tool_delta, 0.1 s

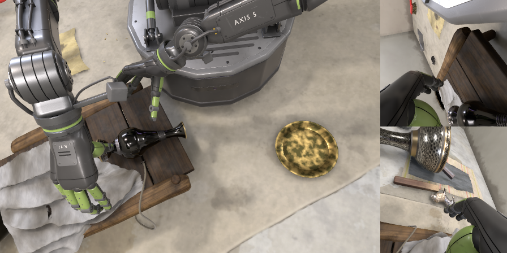R -226 463 90, 0 100 0, 3 0 -100, 96, tips 15 -12 123, 21 106 124, 4 106 125, -13 107 122, -28 104 102. L -199 525 274, -42 57 -71, 77 -19 -61, 96, tips 15 12 123, 21 -106 124, 4 -106 125, -13 -107 122, -28 -104 102. Camera 800, -12 92 37, 99 13 0

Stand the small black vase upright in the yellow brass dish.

R500500500500500500500 L501501510499500501499t500492502i500504502m500502500r500502500l500501501
